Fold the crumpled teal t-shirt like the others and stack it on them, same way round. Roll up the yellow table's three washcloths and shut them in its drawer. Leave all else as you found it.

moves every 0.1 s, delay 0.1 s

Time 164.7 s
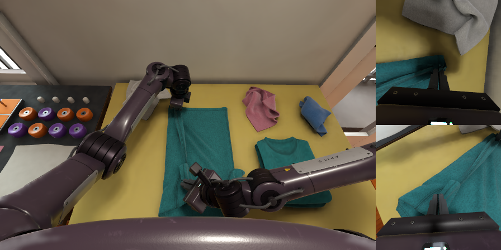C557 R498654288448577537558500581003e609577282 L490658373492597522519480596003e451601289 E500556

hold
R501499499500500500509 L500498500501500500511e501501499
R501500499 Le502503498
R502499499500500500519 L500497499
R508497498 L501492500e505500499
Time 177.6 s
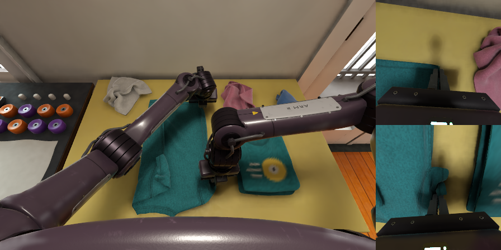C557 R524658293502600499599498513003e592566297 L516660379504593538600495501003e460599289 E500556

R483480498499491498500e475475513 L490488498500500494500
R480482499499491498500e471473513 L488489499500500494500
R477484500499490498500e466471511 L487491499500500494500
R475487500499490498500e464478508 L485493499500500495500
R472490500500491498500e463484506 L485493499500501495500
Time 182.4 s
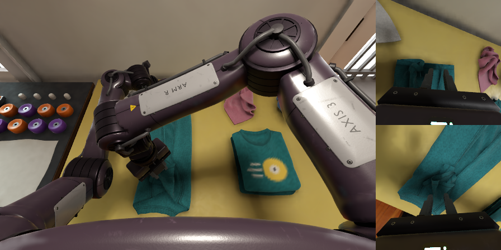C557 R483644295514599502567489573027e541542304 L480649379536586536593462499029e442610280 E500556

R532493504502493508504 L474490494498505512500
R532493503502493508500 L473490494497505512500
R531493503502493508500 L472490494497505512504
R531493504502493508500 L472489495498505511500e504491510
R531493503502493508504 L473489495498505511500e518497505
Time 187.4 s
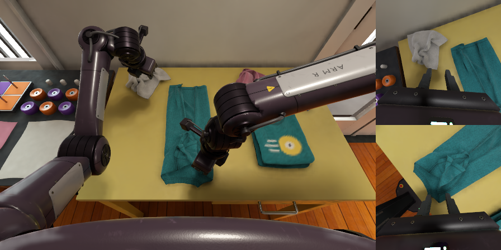C557 R512638300485598509550500587035e589537298 L462620384501587549591520463033e441601289 E500556

L532479499510516507500e483491505
L535484494509518507500e482490505
L537490488507519507500e483490504
L538498483505520508500e483489504
L538504478504522509500e482488504
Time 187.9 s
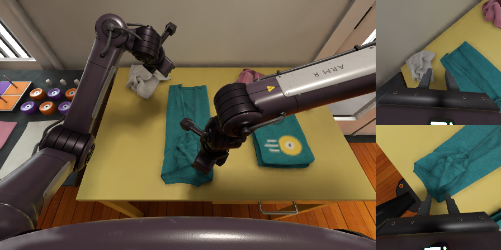C557 R512638300485598509550500587035e589536298 L483613381508579561567541438033e431596292 E500556

L537506474504524510500e482485505
L536502473504526511500e484480508
L534497473505529513500e485474511
L531494473506530514500e486468512
L525497472505529514500e486465511
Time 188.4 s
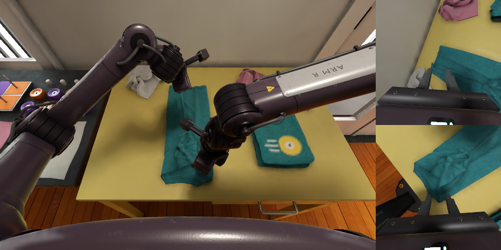C557 R512638300485598509550500587035e589537298 L503614367522576561518558421033e422583296 E500556

L520501467502528512500e486464509
L514507462498525510500e486465507
L506513457495522508500e486463504
L498518454491519507500e485465501
L490521452488516507500e486467499
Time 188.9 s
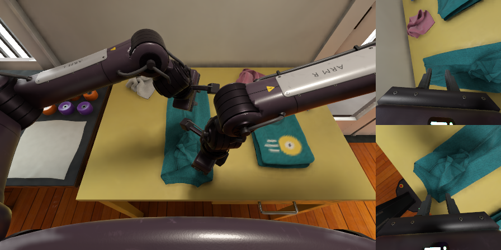C557 R512638300485598509550500587035e589537298 L509619348531583547474555421033e416567299 E500556

L483522452487513507500e486468498
L477521454487511507500e488470496
L474518456486509507500e489474494
L472515458486507506500e490475493
L472514460486506505500e490478492
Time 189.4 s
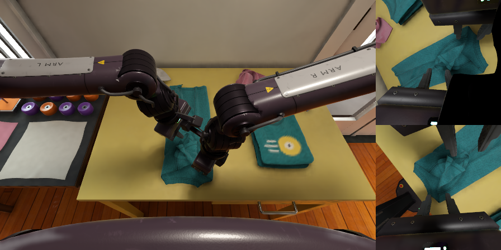C557 R512639300485598509550500587035e589538299 L497632323527595518451530418033e409552297 E500556

L473511463487505505500e493484493
L476505468488503505500e493483494
L479505471490502504500e494485494
L483504475491501503500e496490495
L487502480493501502500e497492496
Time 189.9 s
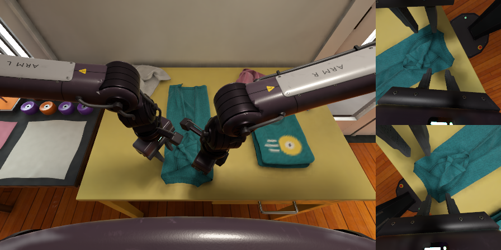C557 R512638300485598509550500587035e589537299 L484635304519598495443507418033e404540293 E500556

L490500486495501502500e499495498
L494500491497501501500e500497499
hold
hold
hold
hold
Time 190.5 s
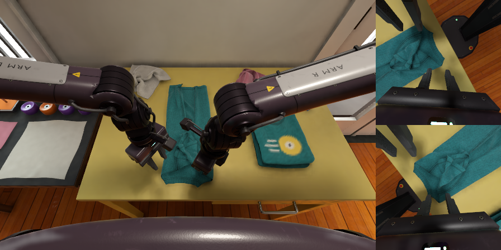C557 R512638300485598509550500587035e589537299 L480636299517598488442500418033e402537291 E500556

hold
L500500500
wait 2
R502501498500493500500 L500502499500500500503
R505503497500486500503 L500504498500500500504
R506504497500484501500 L500505498
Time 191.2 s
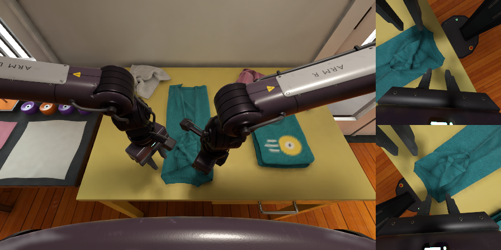C557 R513638300484598508543500590035e590537298 L480637300517598488442500418033e402538291 E500556

R506504497500484501500 L500504498500499500505
R506504497500484500500 L500504498
R505504497500483501500 L500505498
R505504497500483501500e504498497 L500505499
R506504498500484500503 L500504499500500501503
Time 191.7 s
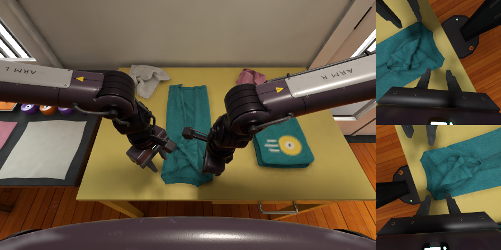C557 R516641298481598502513500599038e595537296 L480640299517598488443500418038e403540292 E500556

R505503497500484500500 L500504499
R505504496500484501500 L500505498500500500500
R506504497500484501500 L500504498
R506504497500484500500 L500504498
R506503498500484500500 L500504498
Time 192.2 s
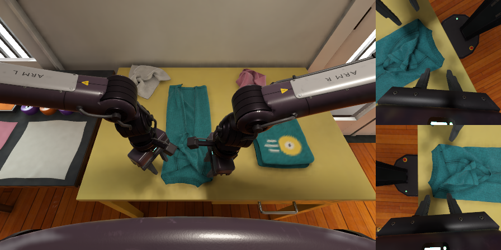C557 R519644297480598496481501598041e596537295 L479643299517598488443500418041e403541293 E500556

R506503497500484500503 L500505498500500500503
R506504497500484501500 L500505499
R505504497500484501505e498497500 L500504499500500500505
R506504497500484500500 L500504498
R506503497500485500500 L499504498
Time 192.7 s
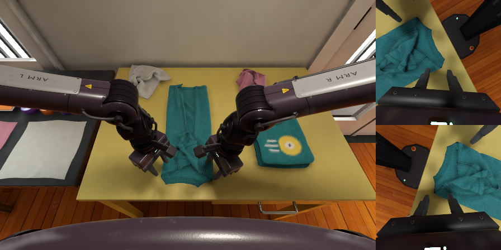C557 R522645296482598490452500588046e596536295 L479645298517598488443499418046e403543293 E500556

R503502498500491500500
hold
L500500499
hold
hold
hold
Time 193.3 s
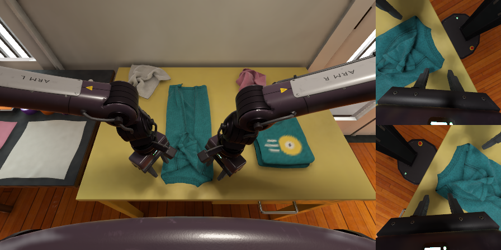C557 R523646296483598488443500582046e596536295 L479646298517598488443499418046e403543293 E500556

R500499499
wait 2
R499499499
hold
R500499499
R500504499503500500500 L500504500503500500500
R498512499507501499500 L500512500508500501500
R496518499510501498500e494518508 L500517501511499502500
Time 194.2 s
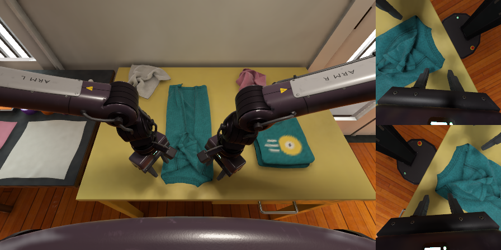C557 R523648296483598491443498582046e594537296 L479648299517598491443502418046e404545294 E500556

R495519500512501498500e494524508 L501518502511499502500
R496517500509501499500e492517507 L501517501508499502500
R498514499 L500513500504500501500
R500512499501500500500 L500511499502500500500
R501511499e500512501 L500511499
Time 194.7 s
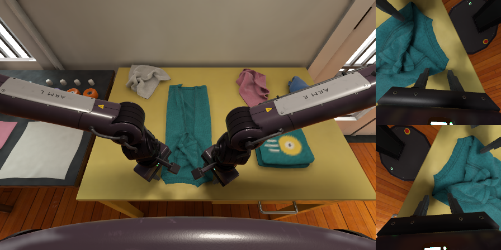C557 R521657296486599505444488582046e591546299 L479657299514599505444512418046e407550296 E500556

R500508499e502512500 L500508499
L500503499
hold
hold
hold
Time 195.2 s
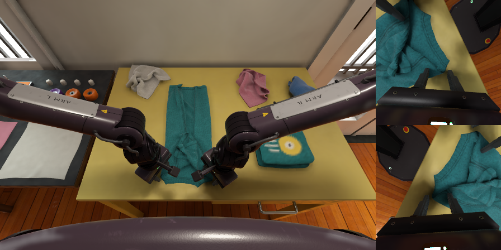C557 R521660296485599505444488582046e592549299 L479660299514599505444512418046e407551296 E500556

R500500499 L500500499
L500501499
R500501499 L500502499
L501502500
L501502500
R500500500500500500494 L501501499500500500494
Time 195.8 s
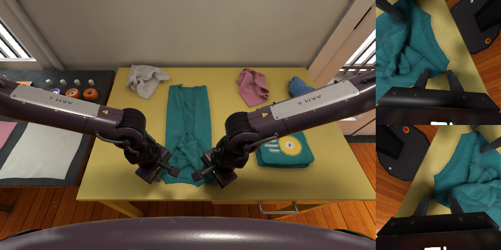C557 R521661296485599505444488582046e592549299 L480661299514599505444512418046e408552297 E500556

L500500499
R499500500500500500488 L501500500500500500488
R499500500 L501500501
R499500501500500500492 L501500501500500500490
L501500500500500500490
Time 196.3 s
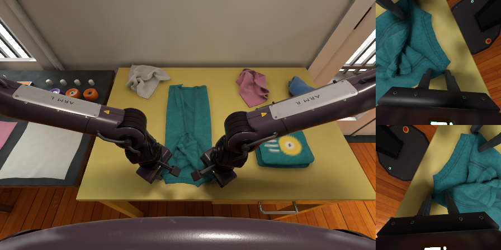C557 R520661297486599505444488582029e591550299 L480662300514599505444512418026e408552297 E500556

R499500500501500500490 L501501500500500500496
R499500500501500500490 L501502500
R499500500500500500497 L501501500500500500492
R499500501 L501501501
R499501501500500500494 L501502501500500500494
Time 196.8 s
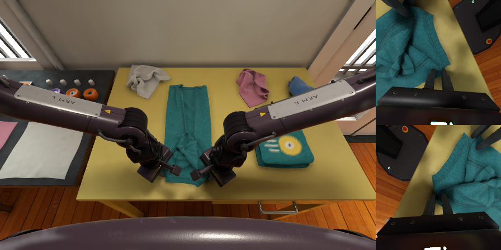C557 R520661297486599505444487582016e591550300 L481662301514599505444513418015e408552297 E500556

R499501501
R499500501500500500497 L500502500500500501496
R499500501 L501501501
R499501501
R499501501 L501502501
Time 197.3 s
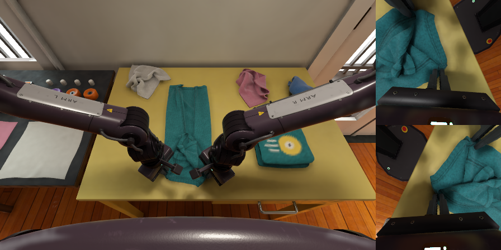C556 R519662298485599505444488582005e591550300 L481662302514599506444512418006e409552298 E500556

R499500501
R499501501 L500501501
hold
hold
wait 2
R500489503499503500500 L500490503499497499500
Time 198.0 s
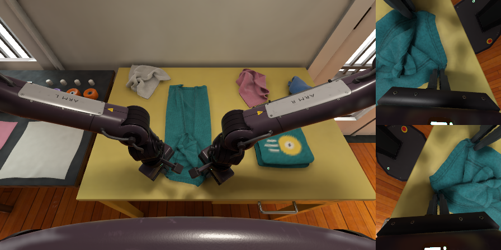C556 R519662299485599505444488582005e590550300 L481662302514599505444512418005e409552298 E500556

R500477506499507501500 L500477506498494499500
R500472508498508501495 L499472507498493499500
R500471509498508501500 L500472509498492499500
R500472511498507501500 L500472511498492499500
R501474513498507501500 L500473513498492499500
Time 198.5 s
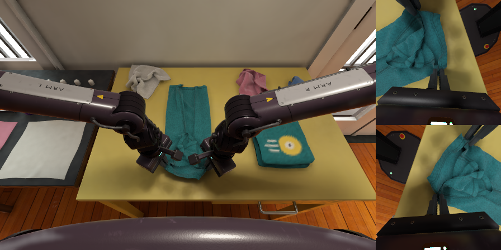C557 R519651302485599504453489588005e594544298 L481651305515599504453511412005e406547295 E500556

R501475516498508501500e504485495 L499475515498493499500e498486496
R501475518498508501500 L499476516498493499500
R501476519498508501500 L500477518498492499500
R501478520498508501500 L500478520498492499500
R500480521498508501500 L499479521498493499500
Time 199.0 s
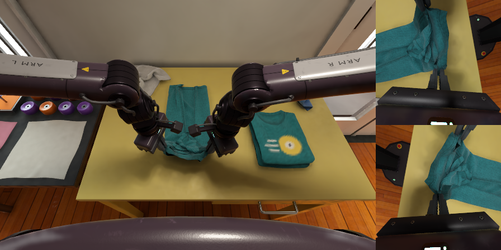C557 R520635313483598502468492595003e597536294 L481636316517599502468508405005e404539293 E500556

R501481523498508501500 L499481522498492499500
R501483525498507501500 L499483523498492499500
R501485526498507500500 L500484524498493499500
R501486526499508500500e491494504 L500486525498493499500e509494504
R501488527499508501500e491495504 L500489526498492499500e510495505
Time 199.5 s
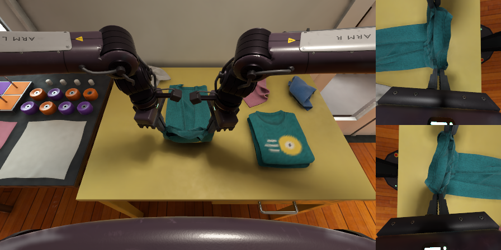C557 R520626327482598501483496598003e595533294 L481626329519598501483504402005e406536293 E500556

R501491528498508501500e490498505 L499491526498492499500e511498506
R501493528498508501500e488500507 L499492527499493499500e513500507
R501495528499508501500 L499495528499493499500e513502508
R501497526499507501500 L500497525499493499500e514502508
R501498516499504501500 L500498514499495499500
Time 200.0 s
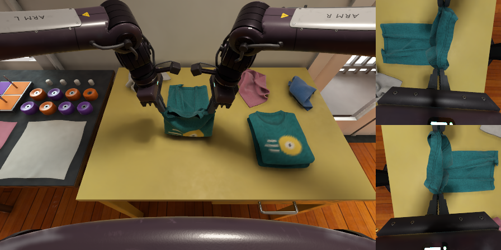C557 R520622341480598500496499600003e591532296 L480622343521598500496501400005e411535296 E500556

hold
L499499498
R500499498
hold
hold
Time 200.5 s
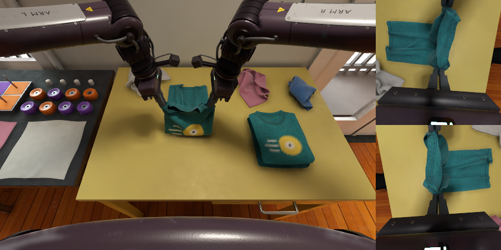C557 R521622346479598500500500600003e589533297 L480622347521598500500500400005e412535297 E500556

hold
R500500499 L500500499
hold
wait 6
L500499498
R500499497 L500499497 B502500500
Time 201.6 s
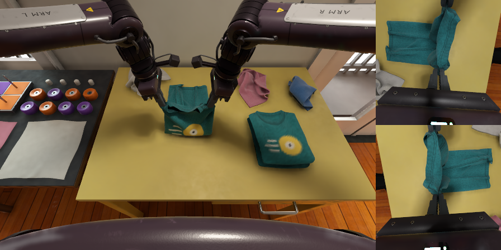C557 R520622346479598500500500600003e589533297 L480622347521598500500500400005e412536296 E500556

R500499495 L500499495 B504500500
R500500495 L500500494 B505500500
R500500493 L499500494 B506500500
R500499491 L499499492 B507500500
R500499490 L500499490 B509500500
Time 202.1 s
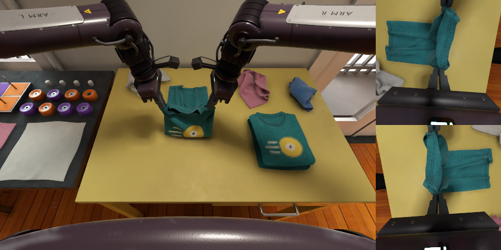C557 R520622343479598500500500600003e591533297 L480622344521598500500500400005e410536296 E500556

R500499489 L500499489 B510499500
R500499488 L500500488 B511499500
R500500487 L500500487 B512500500
R499500486 L500499486 B513500500
R499499485 L499499485 B513499500
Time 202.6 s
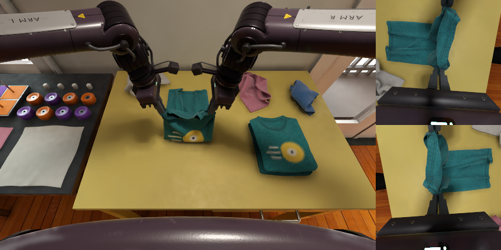C557 R520622337479598500500500600003e594533296 L480622338521598500500500400005e407536295 E500556

R500499485 L499499484 B514499500
R500499484 L500499484 B515500500
R500499483 L500499484 B516500500
R499500483 L499500483e497498497 B516499500
R499500483 L499500483 B516499500
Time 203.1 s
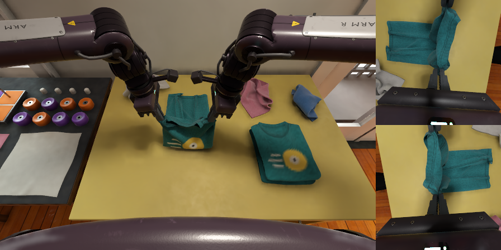C557 R520622329479598500500500600003e597534294 L479622330521598500500500400005e403536292 E500556

R500499483e501498498 L500499483 B516500500
R500499482 L499499482 B517500500
R499499482 L499499482 B517499500
R499500483 L500499483 B516499500
R500500484 L500500484 B515500500
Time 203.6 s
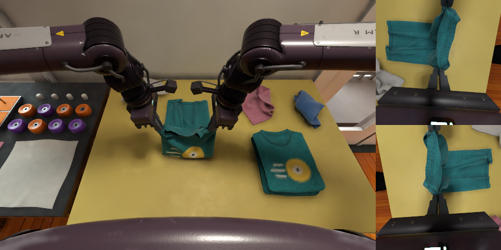C557 R520622320479598500500500600003e600533292 L479622321521598500500500400005e400536289 E500556

R500499484 L499500484 B515500500
R499499484 L499499484 B515499500
R500500485 L500499485 B514499500
R500500486 L500499486 B513500500
R500499486 L500499486 B513500500
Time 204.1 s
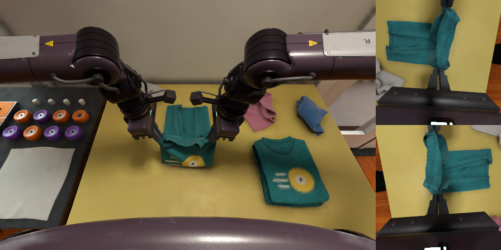C557 R519622312479598500500500600003e602534291 L479622313521598500500500400005e397537287 E500556

R499499487 L499499487 B512500500
R499499489 L499500489 B510500500
R500499490e499497500 L500500490e500496498 B509500500
R500499491 L500499491e502498500 B508499500
R500500492 L500499492 B507499500
